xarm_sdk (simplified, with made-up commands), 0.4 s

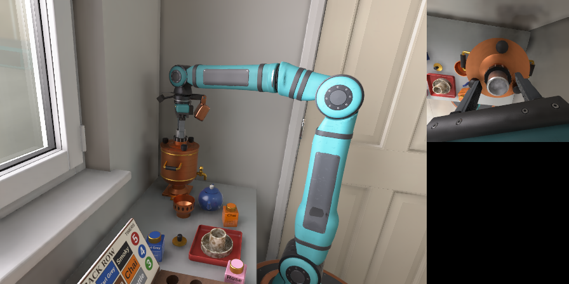R 609 64 273, 0 0 -100, 74 -68 0, 69. Camera -66 806 558, 54 -79 -30, -81 -58 8
arm.set_servo_cartesian([609.0, 64.0, 273.0, -179.9, 0.0, 47.5])
arm.set_gripper_position(537)

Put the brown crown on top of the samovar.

arm.set_servo_cartesian([589.0, 81.5, 327.3, -180.1, 0.0, 72.5])
